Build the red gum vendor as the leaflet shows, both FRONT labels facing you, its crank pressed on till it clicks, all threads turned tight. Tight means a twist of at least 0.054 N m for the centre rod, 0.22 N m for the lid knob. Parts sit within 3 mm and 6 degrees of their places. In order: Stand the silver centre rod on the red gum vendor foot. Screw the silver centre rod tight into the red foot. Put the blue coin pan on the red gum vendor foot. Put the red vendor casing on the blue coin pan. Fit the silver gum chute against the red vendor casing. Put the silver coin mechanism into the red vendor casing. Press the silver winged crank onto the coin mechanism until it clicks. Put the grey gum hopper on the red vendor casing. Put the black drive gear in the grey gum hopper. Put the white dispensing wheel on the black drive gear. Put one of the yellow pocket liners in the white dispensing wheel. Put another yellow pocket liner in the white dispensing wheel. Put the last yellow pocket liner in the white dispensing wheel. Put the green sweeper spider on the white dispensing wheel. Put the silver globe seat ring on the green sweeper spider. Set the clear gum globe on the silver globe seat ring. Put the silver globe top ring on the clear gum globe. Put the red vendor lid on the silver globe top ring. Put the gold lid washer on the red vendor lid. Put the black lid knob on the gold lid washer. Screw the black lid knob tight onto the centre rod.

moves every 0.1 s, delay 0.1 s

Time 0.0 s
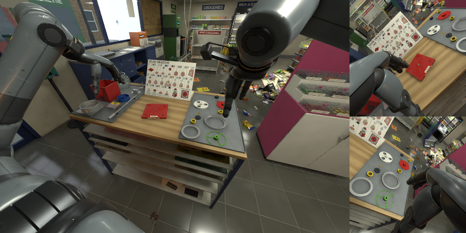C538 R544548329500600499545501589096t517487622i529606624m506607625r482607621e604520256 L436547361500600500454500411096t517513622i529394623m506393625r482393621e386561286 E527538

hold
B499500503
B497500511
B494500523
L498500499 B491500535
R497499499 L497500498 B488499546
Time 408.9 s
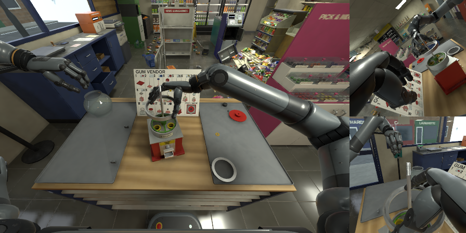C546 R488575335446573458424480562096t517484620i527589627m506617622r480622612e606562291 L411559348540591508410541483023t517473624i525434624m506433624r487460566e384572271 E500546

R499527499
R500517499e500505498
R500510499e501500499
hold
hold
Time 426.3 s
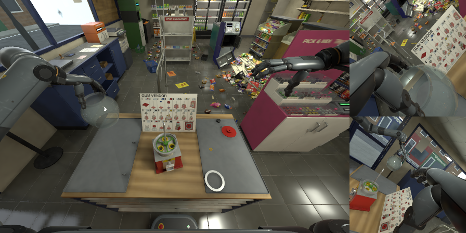C546 R591558347460591509410459518096t517469610i531623612m506625613r480625609e626553260 L411578356501600500465500406093t517508623i529399624m506399624r483406621e378570257 E500546

L539478479500518499500
L539479481499518500500
L538478484499519500500
L539478489500519499500
L539478496500518499500
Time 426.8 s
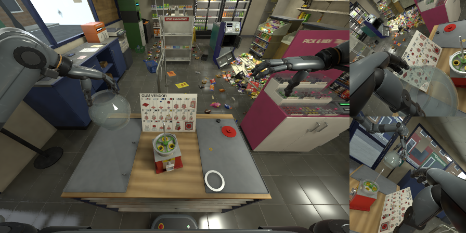C546 R591558347460591509410459518096t517469610i531623612m506625613r480625609e626553260 L432567346500600499435499424093t518508623i529399624m506399624r483406621e378568262 E500546

L539478505500518500500
L539479511500518500500
L539481514500516499500
L539484512500514499500t502461502i499524502m499515500
L539487504500511500500
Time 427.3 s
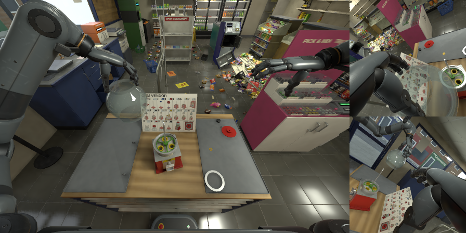C546 R591558347460591509410459518096t517469610i531623612m506625613r480625609e625553259 L453557349500600498414499449093t518508623i529399624m506399624r483406621e387562281 E500546

L538491495501508500500
L538495487501504499500
L538498480i499523502m499515500
L538500478
L536502479
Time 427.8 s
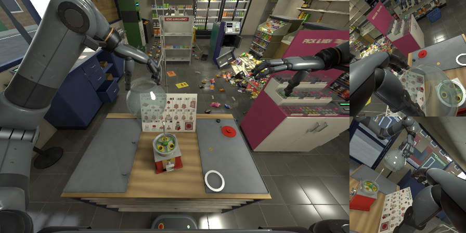C546 R591558347460591509410459518096t517469610i531623612m506625613r480625609e625553260 L474554344500600499409499458093t517508623i529399624m506399624r483406621e396560292 E500546

L531509482i499523502m499515500
L525515486i499523502m499515500
L516519491i499524502m499515500
L509520494i499523502m499515500
L503517497500501500500i499523502m499515500
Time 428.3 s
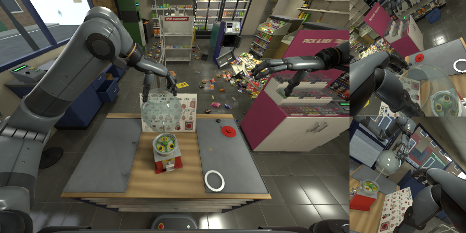C546 R591558347460591509411459518096t517469610i531623612m506625613r480625609e625553259 L488561336500600499409499458093t517508623i529399624m506399624r483406621e400563294 E500546

L500511499i499523503m499515501
L499505499i499523503m499515501
Li499523502m499515500
Lt502462502i499524502m499516500
Li499524502m499516500
L500499500i499524502m499515500
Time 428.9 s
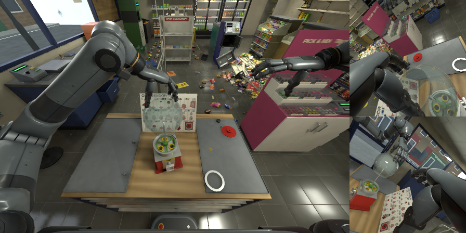C546 R591558347460591509410459518096t517469610i531623612m506625613r480625609e625553259 L488566336500600499409499459093t517508623i529399624m506399625r483406621e399566293 E500546

R500503500 L500503500i499523502m499515500
R500510500e500510500 L500509500i499523502m499515500e499508500
R500517500e500518500 L500516499i499523502m499516500e499516500
R500522500e500522500 L500521500i499524502m499516500e500521500
R500525500e500522499 L500524500i499523502m499516500e499522498
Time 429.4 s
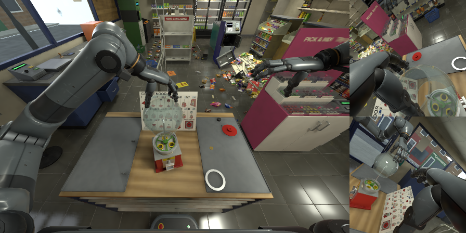C546 R591559347460591509410459518096t517469610i531623612m506625613r480625609e625552260 L489566336500600499409499459093t517508623i529399624m506399625r483406621e399565293 E500546

R500522499e500520499 L500522500i499523502m499515500e499521499
R500519499e500520500 L500519499i499523502m499516500e500520500
R500519499e500520500 L500519499i499523502m499516500e500520500
R499519499e500519500 L500518499i499523502m499516500e500519500
R500518500e500518500 L500517500i499523502m499516500e500518500
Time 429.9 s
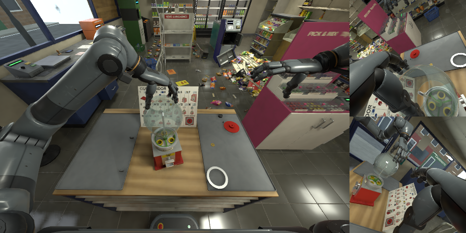C546 R591560347460591509410459518096t517469610i531623612m506625613r480625609e626553259 L489568336500600499409499459093t517508623i529399624m506399625r483406621e399566292 E500546

R500517500e500517500 L500516500i499523502m499516500e500517500
R500517500e500517500 L500516500i499523502m499516500e500516500
R500515499e500516500 L500514499i499523502m498516500e500515500
R500514499e500515500 L499514499i499523502m498516500e500515500
R500514499e500515500 L500514499i499523502m498516500e500515501
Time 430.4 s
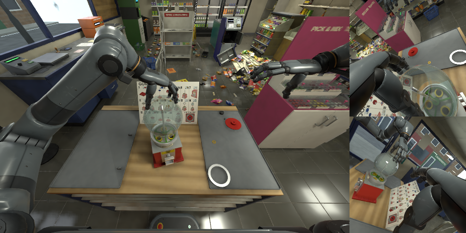C546 R591561347460591509410459518096t517469610i531623612m506625613r480625609e625554259 L489568336500600499409499459093t517508623i529399624m506399625r483406621e399567292 E500546

R500516500e500517501 L500515500i499523502m498516500e500517501
R500514500e500517501 L500513500t503462503i499523503m498516501e501516502
R500508500e500512501 L500508500i499523503m498516501e501511502
Li499523502m498515500
Li499524502m498516500
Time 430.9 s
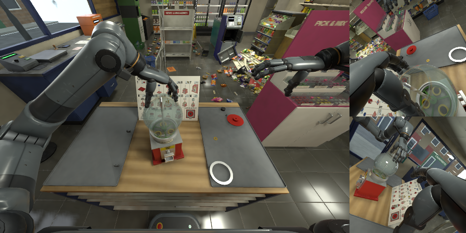C546 R591558347460591509411459518096t517469610i531623612m506625613r480625609e625553259 L489566336500600498409499459093t517508623i529399624m506399625r483406621e399566293 E500546

Li499524502m498516500
Li499523502m498515500
Lt504462503i499523502m498515500
L500500500i499523502m498515500
L500501499501500501500i499523502m498515500
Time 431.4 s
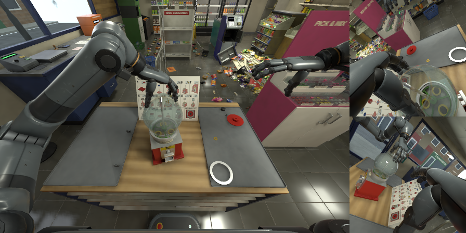C546 R591558347460591509410459518096t517469610i531623612m506625613r480625609e625553260 L489566336500600499409499459093t517509623i528400624m506399625r483406621e399566293 E500546

L499503499i499523502m498515500
L499503499501500501500i499523502m498515500
L499502499501500501500i499523502m498515500
Li499523502m498515500
Lt502462503i499523502m498515500
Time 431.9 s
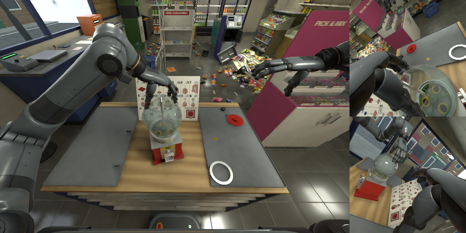C546 R591558347460591509410459518096t517469610i531623612m506625613r480625609e625553260 L488568336498600500409498459093t517509623i528400624m506399625r483406621e398566292 E500546

Li499523502m498515500
Li499523502m498515500
Li499523502m498515500
L500500500i499523502m498515500
Li500523502m498515500
L500500500i500523502m498515500
Li500523502m498515500
Li500523502m498515500
Li500523502m498515500
Li500523502m498515500
L499500500i500523502m498515500
Li500523502m498515500
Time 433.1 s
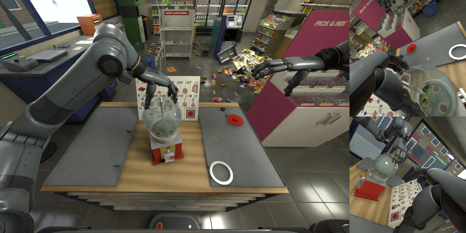C546 R591558347460591509410459518096t517469610i531623612m506625613r480625609e625553260 L488568336498600500409498459093t517509623i528400624m506399625r483406621e398566292 E500546

Li500523502m498515500
Li500523502m498515500
Li500523502m498515500
Li500523502m498515500
L500500499i500523502m498515500
Li500523502m498515500
L500502499i500523502m498515500
L500504499i500523502m498515500
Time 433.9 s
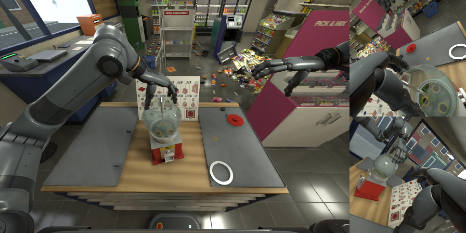C546 R591558347460591509410459518096t517469610i531623612m506625613r480625609e625553260 L488568336498600500409498459093t517509623i528400624m506399625r483406621e398567292 E500546

L500503500i500523502m498515500
L500501500i500523502m498515500
Li500523502m498515500
Li500523502m498515500
Li500523502m498515500
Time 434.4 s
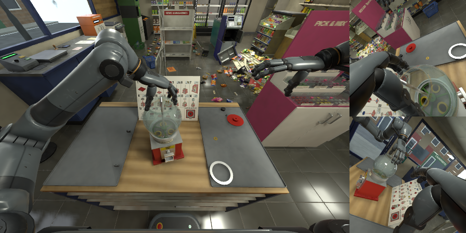C546 R591558347460591509410459518096t517469610i531623612m506625613r480625609e625553260 L488570336498600500409498459093t517509623i528400624m506399625r483406621e398567292 E500546

Li500523502m498515500
L500501500i500523502m498515500
L500502500i500523502m498515500
Li500523502m498515500
Li500523502m498515500
Li500523502m498515500
Li500523502m498515500
Lt501481504i500511502m499508501
Lt499500500i500501500m500501500
Lt500501500i500499500m500499500r500499500
Li500498500m500498500r500498500
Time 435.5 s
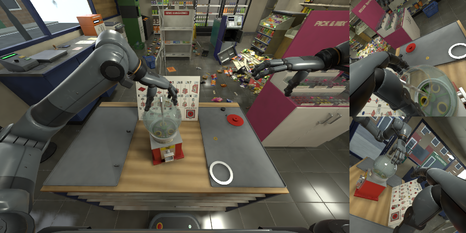C546 R591558347460591509410459518096t517469610i531623612m506625613r480625609e625553260 L488571336498600500409498459095t517510623i529399624m506399625r483406621e398568292 E500546

Lt501500500m500498500r500497500
Lt500501500i500500501m500497500r500496500
Lt500507496i501491496m500492497r499487500
L500501500t500509495i501489495m500492497r499484497
Lt500505497i501493496r499488497
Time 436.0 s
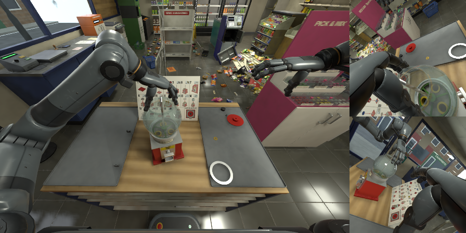C546 R591558347460591509410459518096t517469610i531623612m506625613r480625609e625553260 L488570336498600500409498459096t517514621i529394624m506394624r483400621e398568292 E500546

Lt500501500i501494497
Li500496498
hold
hold
hold
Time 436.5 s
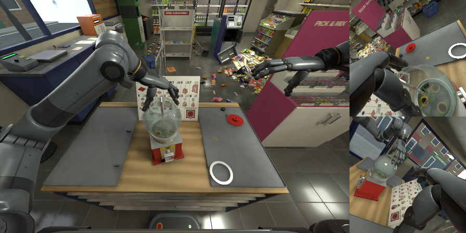C546 R591558347460591509410459518096t517469610i531623612m506625613r480625609e625553260 L488571336498600500409498459096t517518619i529390622m506388622r482388618e398568291 E500546

Lt500500499
hold
hold
hold
L500498499
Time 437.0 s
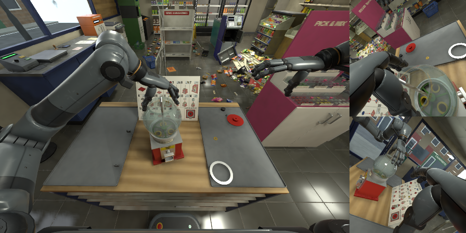C546 R591558347460591509410459518096t517469610i531623612m506625613r480625609e625553260 L488571336498600500409498459096t517518619i529390622m506388622r482388618e398568291 E500546

L500495499
L500489500
L500482500
L497477500
L493474499
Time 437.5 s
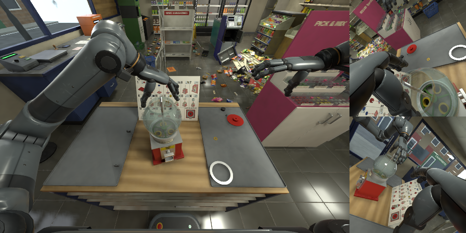C546 R591558347460591509410459518096t517469610i531623612m506625613r480625609e625553260 L488565336498600500409498459096t517518619i529390622m506388622r482388618e399565293 E500546

L486475497
L476477496
L468482495
L464487494
L470491494
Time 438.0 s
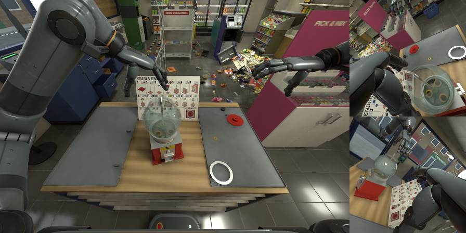C546 R591558347460591509411459518096t517469610i531623612m506625613r480625609e625553260 L476553334498600501409499459096t517518619i529390622m506388622r482388618e395560291 E500546

L480495496
L490497499
L497499500
hold
hold
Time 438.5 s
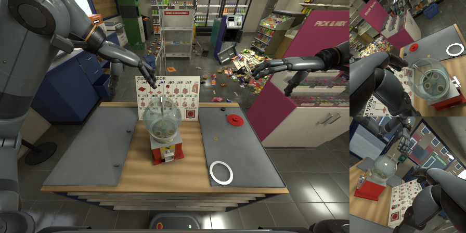C546 R591558347460591509411459518096t517469610i531623612m506625613r480625609e625553260 L468551333498600501409498459096t517518619i529390622m506388622r482388618e390560286 E500546

hold
Rt500501500m500499501
Rt500504503i499496504m500485504r501491504
R500500500t500510508i499489509m500444497r504456506
Rt500514510i498483511m500428477r507424483
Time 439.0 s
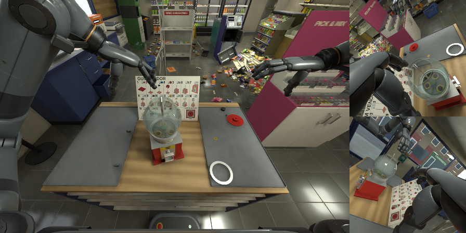C546 R591558347460591509410459518096t517471612i531622614m506616615r481619611e625553260 L468551333498600500409498459096t517518619i529390622m506388622r482388618e390560286 E500546

Rt500514508i498485508m500439461r506429460
Rt500509504m500472469r503460454
hold
Rm500498493
Rm500498495r500500496
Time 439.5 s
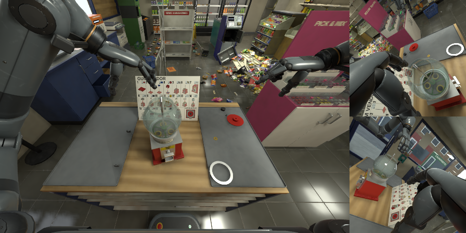C546 R591558347460591509410459518073t517486622i529606623m506545580r487541569e625553260 L468551333498600500409498459096t517518619i530390622m506388622r482388618e390560286 E500546

R499502500r500500498 L498500501
R498506499499499499500 L494500503500501499500
R495514498499497496500t500506502i499489502 L486501506499502498500
R490524497499496494500t500511502i499484502 L477503511498503496500
R487533495498494492500t500512502i499485501 L468504515498504495500
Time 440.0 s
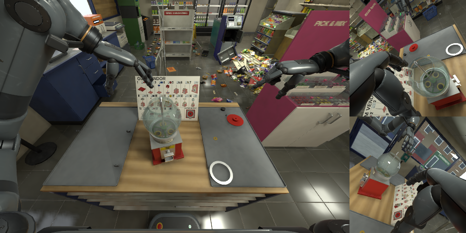C546 R589563347464593507409463516066t517489623i528600625m506544575r487540567e625554260 L464551335500600500408500461096t517518619i530390622m506388622r482388618e389561285 E500546

R485540493498493490500t500511500i499489500 L460505517498505494500
R483543491498492490500t500510500i499490500e500505499 L456505517499506492500
R483544489498490490500t500510500i499490500 L454506515500506491500
R483544486498489490500t500512500i500496500 L453507512502505491500
R483544483498489491500t500506500 L454507510503505490500
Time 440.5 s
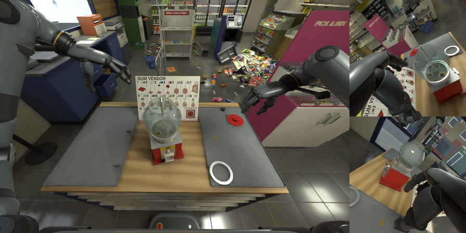C546 R581586341481598499402481502039t517507624i527580625m506544575r487540567e625558259 L442554343515599497405514470096t517518619i530390622m506388622r482388618e387567278 E500546

R483544480498488492500t500507500i499491499m500500498r500500499 L453507508504504490500
R482542479498487492500t500498500i500498500m500500499r500499500 L453508505506504490500e491501484
R482539477499487493500t500501500i500499500r500499500 L457507503506503490500i500498499e491499484
R482539473499486494500t500505499i500496499r500500499 L462505502506502492500
R482538470499485495500t499503500i500501500m500500501r500501500 L473504501505501494500
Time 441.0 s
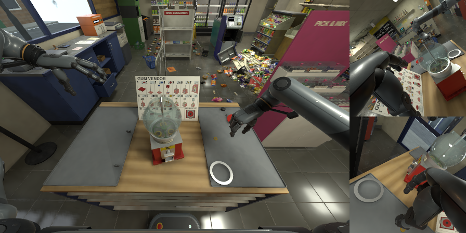C546 R572610329497600493403495478032t517512624i526577625m506543574r487540567e625564259 L418558347535594505409535480096t517518619i530390622m506388622r482388618e383571271 E500546

R482535470499485496500 L484503500503501496500
R482533469499485497500r500500501e499508497 L492502500
R481530467499484498500t500499500
R483526468499486498500
R485522471500488499500
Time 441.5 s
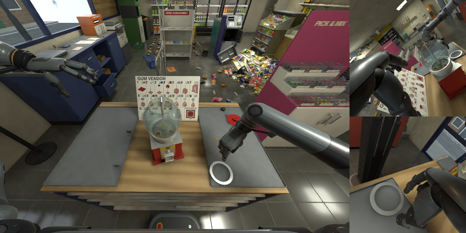C546 R562629312506599492413501451030t516514624i526578625m506543575r487540567e624570257 L411559348540591509410541483096t517518619i530390622m506388622r482388618e383572270 E500546

R488515478500490500500
R492509486499494500500
R496505493500497500500
R499502497
hold
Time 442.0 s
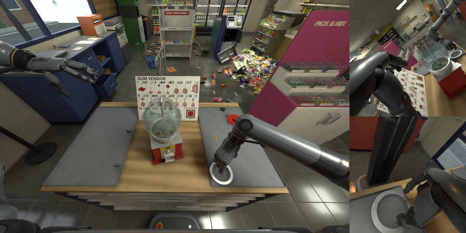C546 R557635303507599493420502440030t517514624i526578625m506544575r487540567e623574255 L411559348540591509410541483096t517518619i530390622m506388622r482388618e383572270 E500546

hold
hold
R500506500
R500513500
R500521499
R500527499
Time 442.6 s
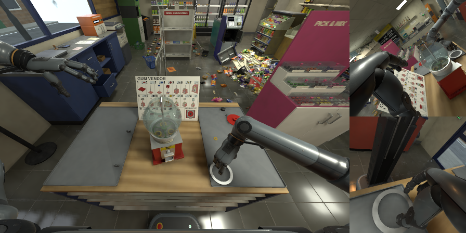C546 R557638303508599493420502440030t517514624i526578625m506544575r487540567e623575255 L411559348540591509410540483096t517518619i530390622m506388622r482388618e383572270 E500546

R501526499
R500520499
R500512500
R500506500
R500502500500500500500
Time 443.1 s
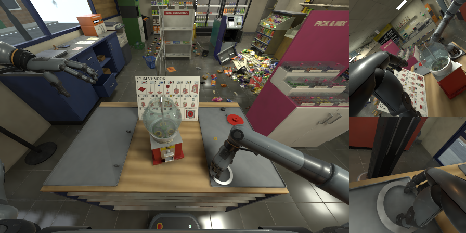C546 R557650303507599492420501440030t517514624i526578625m506544575r487540567e621580255 L411559348540591509410540482096t517518619i530389622m506388622r482388618e383572270 E500546

hold
hold
Rt500498500i500504500
Rt500492500i501510500
Rt500487500i501518500
Rt500480499i502526498
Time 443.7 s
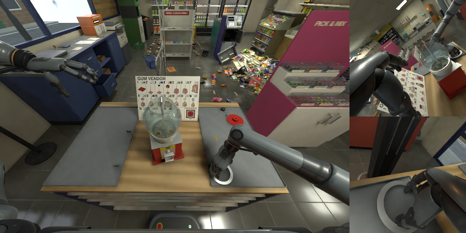C546 R557650303507599492420501440034t517511624i527580625m506544575r487540567e620581255 L411559348540591509410540482096t517518619i530389622m506388622r482388618e383572270 E500546

Rt501479499i503532496 Li500499499
Rt500476497i503534494
Rt499469493i504535492
Rt498465490 Li500496498
Rt498462488i504535489
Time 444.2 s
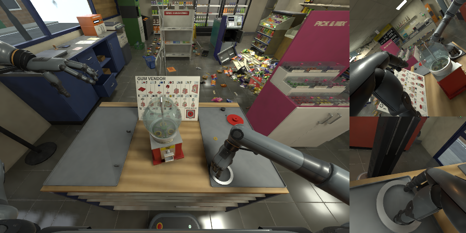C546 R558650303507599492420501440035t519512627i527584628m506544575r487540567e620580255 L411559348540591509410540483096t517518619i529392623m506388622r482388618e383572270 E500546

Rt497459486i504538487
Rt497457484i505542485
Rt497454482i505545483
Rt496451480i505547481
Rt496449479i505550479
R500500500t496450479
R501496500
R501487500
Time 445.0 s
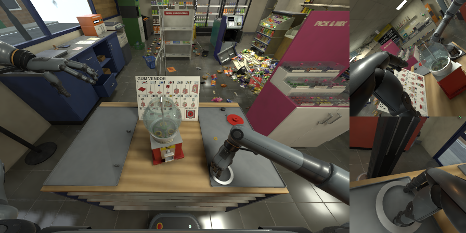C546 R557650303507599492420501440036t519510627i527582628m506544575r487540567e621580255 L411559348540591509410541483096t517518619i529391622m506388622r482388618e383572270 E500546

R500479500
R499480499
R500484500
R500491500
hold
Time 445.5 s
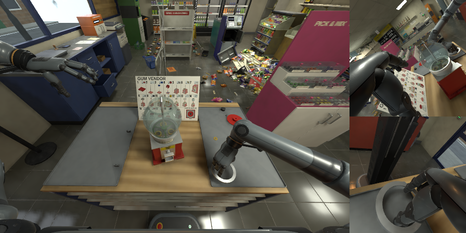C546 R557641303507599493420501440037t519509627i527581628m506544575r487540567e622576255 L411558348540591509410541483096t517518619i529391622m506388622r482388618e383572270 E500546

hold
hold
hold
R498496503500501500500
R495491507501503499500
R491483513501506498500
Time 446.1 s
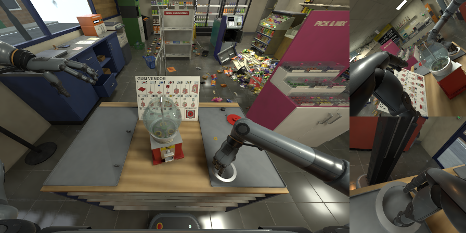C546 R557640303507599492420501440037t519509627i527581628m506544575r487540567e622576255 L411559348540591509410540483096t517518619i529391622m506388622r482388618e383572270 E500546

R488476519501509498500
R484468524502511498500t497451479
R480462526503513498500
R478458525502514498500
R478456523502514499500
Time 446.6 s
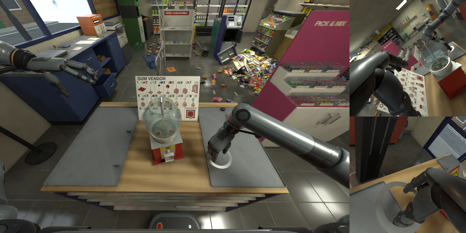C546 R550625314510599494411506456037t519509627i527581629m506544575r487540567e620575263 L411559348540591509410540482096t517518619i529391622m506388622r482388618e383572270 E500546

R478455521502514499500e494489521
R478455518501514500500e493486522
R477455514501513501500e492489520
R477454511501513501500
R478453508501513502500
